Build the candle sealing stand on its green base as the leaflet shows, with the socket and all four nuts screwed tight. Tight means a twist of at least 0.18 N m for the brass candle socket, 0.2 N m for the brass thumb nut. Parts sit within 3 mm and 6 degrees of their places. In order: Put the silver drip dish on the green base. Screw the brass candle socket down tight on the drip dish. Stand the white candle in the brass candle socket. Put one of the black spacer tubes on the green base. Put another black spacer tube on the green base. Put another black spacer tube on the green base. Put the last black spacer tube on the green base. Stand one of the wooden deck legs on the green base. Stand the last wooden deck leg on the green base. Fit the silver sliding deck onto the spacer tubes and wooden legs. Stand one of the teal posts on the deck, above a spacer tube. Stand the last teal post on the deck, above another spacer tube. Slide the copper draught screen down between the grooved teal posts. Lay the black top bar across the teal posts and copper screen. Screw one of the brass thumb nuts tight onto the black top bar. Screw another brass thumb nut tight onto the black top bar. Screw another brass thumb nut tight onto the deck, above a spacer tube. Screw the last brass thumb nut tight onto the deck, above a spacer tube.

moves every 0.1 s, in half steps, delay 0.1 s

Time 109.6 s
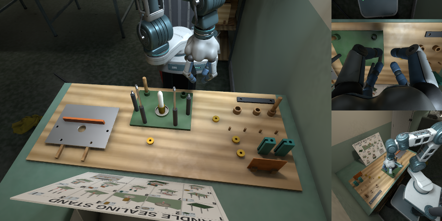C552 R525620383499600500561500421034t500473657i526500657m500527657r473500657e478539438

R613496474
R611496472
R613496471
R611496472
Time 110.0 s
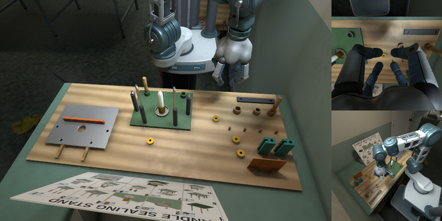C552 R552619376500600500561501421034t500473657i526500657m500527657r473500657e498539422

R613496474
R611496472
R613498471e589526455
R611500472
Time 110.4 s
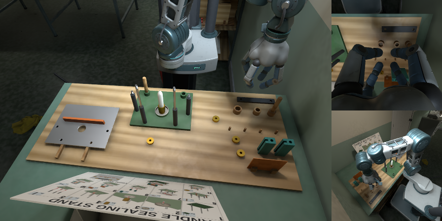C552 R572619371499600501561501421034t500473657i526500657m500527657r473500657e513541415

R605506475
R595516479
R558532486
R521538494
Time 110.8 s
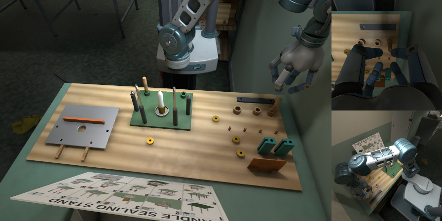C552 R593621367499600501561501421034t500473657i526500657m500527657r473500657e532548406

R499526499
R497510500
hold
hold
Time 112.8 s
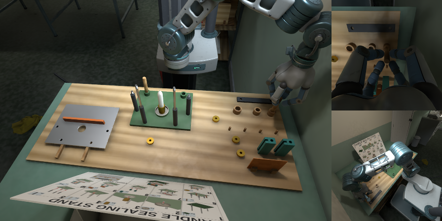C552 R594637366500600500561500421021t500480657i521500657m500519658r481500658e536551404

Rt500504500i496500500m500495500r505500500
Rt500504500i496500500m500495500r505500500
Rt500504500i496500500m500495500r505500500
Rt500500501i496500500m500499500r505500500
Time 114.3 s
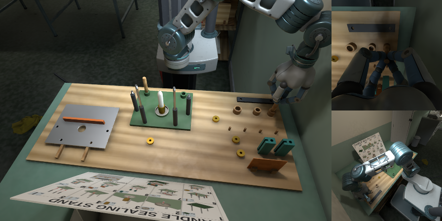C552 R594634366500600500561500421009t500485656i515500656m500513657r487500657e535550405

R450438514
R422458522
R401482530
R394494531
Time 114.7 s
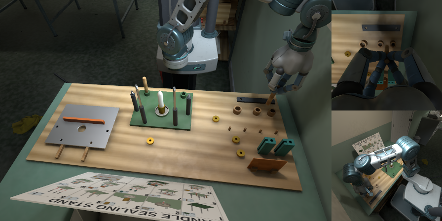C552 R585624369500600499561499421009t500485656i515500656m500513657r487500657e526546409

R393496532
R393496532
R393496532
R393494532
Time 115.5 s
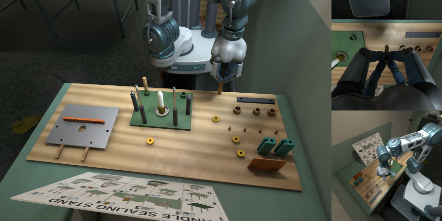C552 R541622382501600499561499421009t500485656i515500656m500513657r487500657e488539429

R393496532
R396498532
R403500528
R433514519
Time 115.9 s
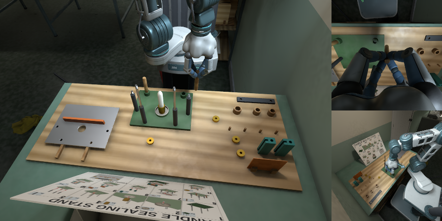C552 R519621389501600499561499421009t500485656i515500656m500513657r487500657e473540443

R466528510e488496511
R489522502
R497508500
R500500500
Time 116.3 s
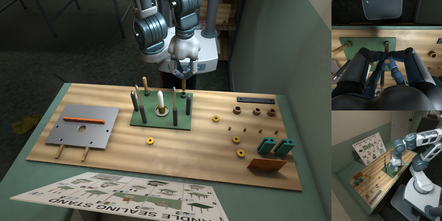C552 R509625391500600500561500421009t500485656i515500656m500513657r487500657e469540448

hold
hold
R500502500
R501506499
R501510499
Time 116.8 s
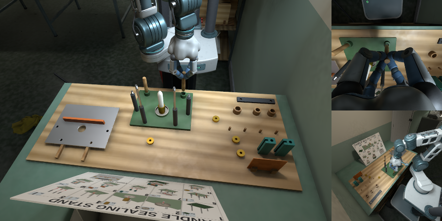C552 R509625392500600500561500421009t500485656i515500656m500513657r487500657e469540448

R501512499
R500512500
R500510500
R500510500
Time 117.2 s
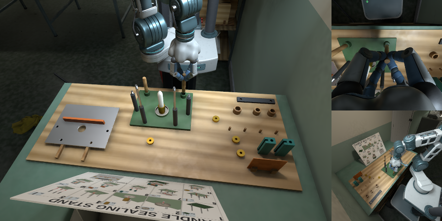C552 R509628391500600500561500421009t500485656i515500656m500513657r487500657e470540447

R500510500
R499510499
R500510500
R500512500
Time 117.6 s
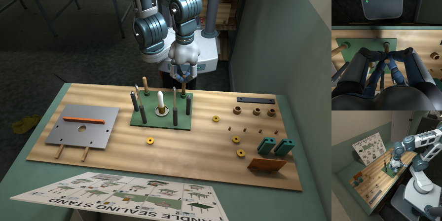C552 R509630391500600500561500421009t500485656i515500656m500513657r487500657e470540447

R500512500
R500512500
R500510500
R500510500
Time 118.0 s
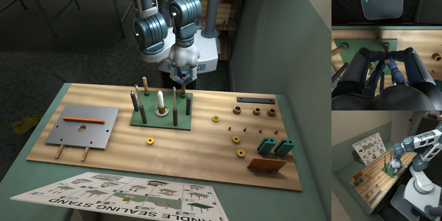C552 R509632391500600500561500421009t500485656i515500656m500513657r487500657e471540446

R500510500
R500508500
hold
hold
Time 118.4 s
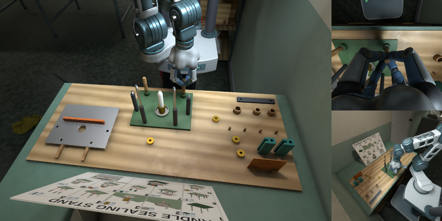C552 R509634391500600500561500421009t500485656i515500656m500513657r487500657e471539445

R500500500
hold
Rt500507496i487500493m501487493r513500493
Rt500503499i496500498m500496498r504500498
Rt500499500i501500500m500501500r499500500
Rt500497500i503500500m500503500r497500500
Rt500495500i505500500m500505500r495500500
Rt500491500i509500500m500510500r489500500
Rt500494501i506500501r491500500
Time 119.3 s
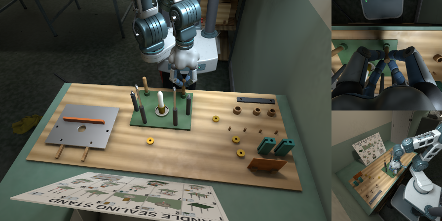C552 R509634391500600500561500421018t500481657i520500657m500518657r483500657e471539445

Rm500505500r494500500
hold
hold
R500474500t500497500i502500500m500503500r498500500
R494446500
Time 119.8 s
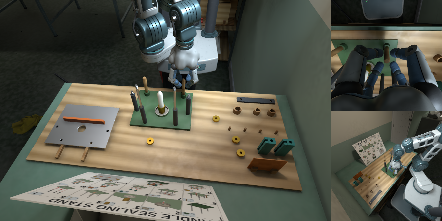C552 R509634391500600500561500421030t500476658i525500658m500524657r475500657e471540446

R474428502t500498500r498500500
R448430503i501500500
R418458503
R397492504
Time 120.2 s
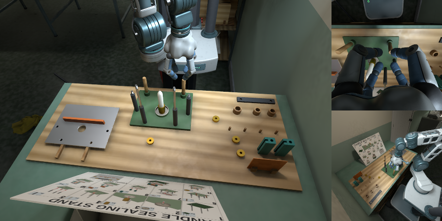C552 R502620391501600499561499421035t500473658i527500658m500527657r473500657e467541455

R385510506
R385514506
R387516505
R385516501
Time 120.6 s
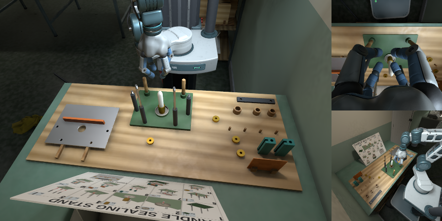C552 R479622392501600500561499421035t500473658i527500658m500527657r473500657e468540462

R386516495
R386516487
R388518477
R391518466
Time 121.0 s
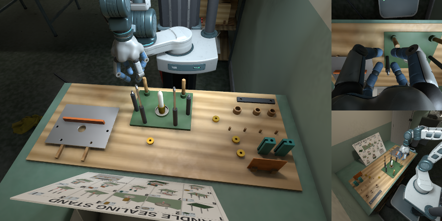C552 R459625392501600500561499421035t500473658i527500658m500527657r473500657e469539460

R395518453
R398518445
R404518436
R410518431
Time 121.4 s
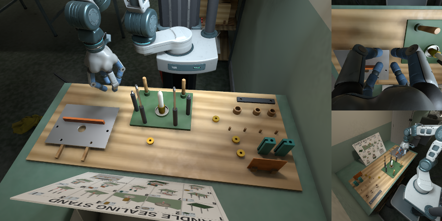C552 R434629381501600501561500421035t500473658i527500658m500527657r473500657e461540441

R412518427
R413520425e447540421
R417526430e447546423
R428536438e454546431
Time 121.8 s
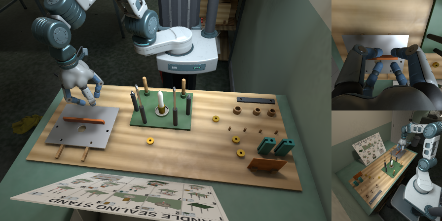C552 R418632368501600501561500421035t500473658i527500658m500527657r473500657e452546428

R456542459e470534454
R484544483e485520478
R499528496
hold
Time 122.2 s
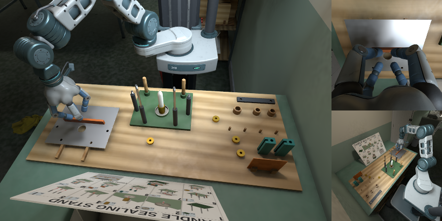C552 R408641360501600501561500421035t500473658i527500658m500527657r473500657e445553417

hold
hold
hold
R503522503
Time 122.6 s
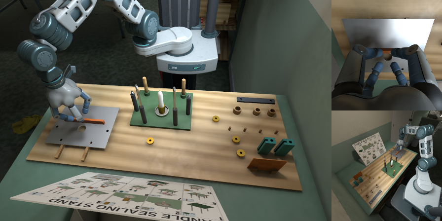C552 R408641360500600500561500421035t500473658i527500658m500527657r473500657e445553417

R507544507
R505550506
R503540503
R501524501
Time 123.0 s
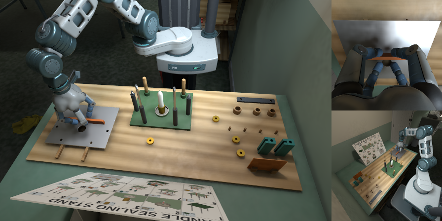C552 R409650361500600500561500421035t500473658i527500658m500527657r473500657e444555416

hold
hold
hold
Rt500505500i495500500m500495500r505500500
hold
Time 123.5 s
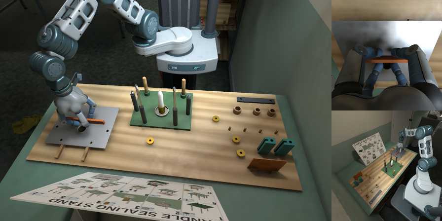C552 R409651361500600500561500421034t500474658i526500658m500526657r474500657e444555416

Rt500505500i495500500m500495500r505500500
Rt500505500i494500500m500495500r505500500
Rt500505500i495500500m500495500r505500500
Rt500505500i494500500m500495500r505500500
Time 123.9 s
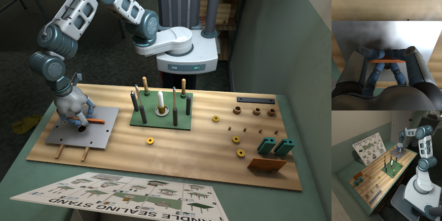C552 R409651361500600500561500421022t500480658i520500658m500521657r479500657e444555416

Ri494500500m500495500r502500500
Rt500506497i490500495m500491495r509500495
Rt500517490i474500484m500474484r526500484
Rt500527482i461500469m500461470r539500470
Rt500528480i459500466m500459467r541500467
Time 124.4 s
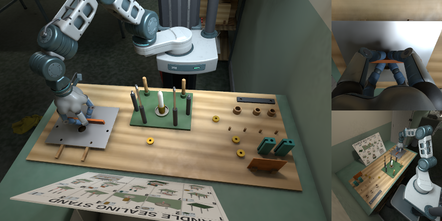C552 R409652361500600500561500421014t500484657i516500657m500517657r483500656e444555416

Rt500526482i460500467m500460468r540500469
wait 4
R500494500
hold
R500494500
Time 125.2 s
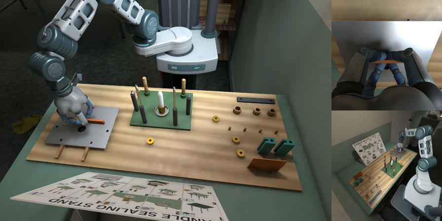C552 R409651361500600500561500421012t500485656i515500657m500516656r484500656e444555416

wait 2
R500496500
R500482500
R500456500
R500426500
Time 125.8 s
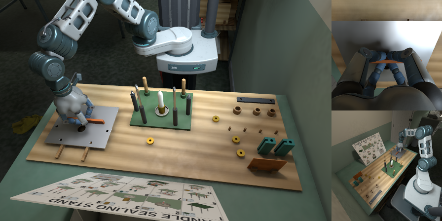C552 R409649361500600500561500421012t500485656i515500657m500516656r484500656e445554417

R500398500
R500384500
R503382500
R504384502
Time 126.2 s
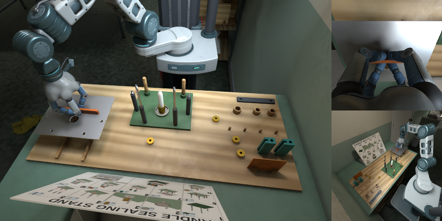C552 R409632361500600500561500421012t500485656i515500657m500516656r484500656e448550420

R506384500
R521388505
R546400508e519486518
R572422515e526482533
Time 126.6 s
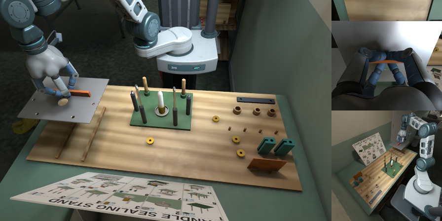C552 R412606362500600500561500421012t500485656i515500657m500516656r484500656e452547423

R591448521e537476545
R605470524e548474551
R612482526e548476551
R612486526e542482551
